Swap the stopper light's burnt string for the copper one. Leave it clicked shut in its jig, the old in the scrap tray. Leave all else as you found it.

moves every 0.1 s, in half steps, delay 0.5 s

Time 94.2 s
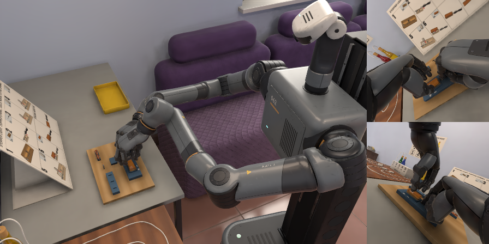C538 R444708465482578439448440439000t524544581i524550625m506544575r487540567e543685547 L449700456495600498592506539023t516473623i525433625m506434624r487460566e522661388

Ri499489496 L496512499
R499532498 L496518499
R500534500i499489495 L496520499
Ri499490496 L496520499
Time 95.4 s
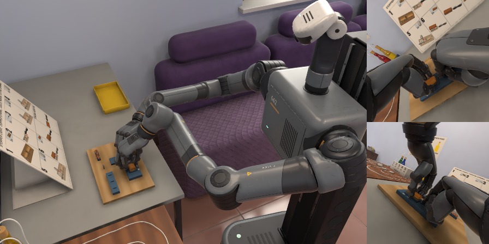C538 R444708465482577439449440439000t524543581i524548624m506544575r487540567e543685547 L449705455495600498592506539023t516473623i525433625m506434624r487460566e523663389

Li500505500m500505500
Ri499488495 L494504500t500501500i499506500m500501500
Lt501492498i500504499m500504498
Lt502480494i499508497m500509496r500500497
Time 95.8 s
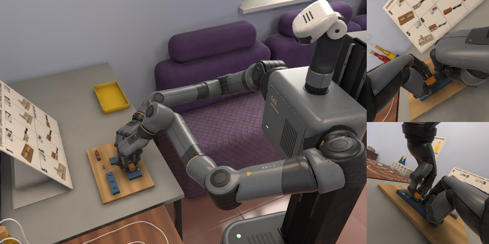C538 R444708465482577439449440439000t524544581i524548624m506544575r487540567e543685547 L449705455495600498592506539023t516473623i525434625m506434624r487460566e523663389

Ri499487494 Lt504469488i499513494m500514493
Lt504469487i499514494m500515493r500500497
Ri499487494 Li499515495r500500497
Ri499486494 L494502500r500500497
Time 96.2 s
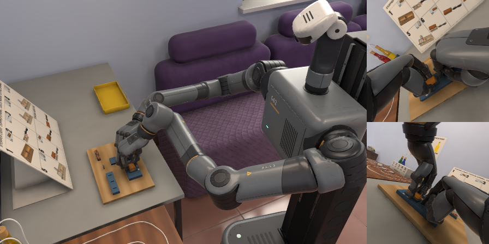C538 R444708465482577439449440439000t524544581i524549624m506544575r487540567e543685547 L449705455495600498592506539018t516472624i525439625m506437625r487460566e523663389

L494500500t504471488i499515494r500500497
L494498500r500500497
Ri499486493 L496496499
L496494499r500499498
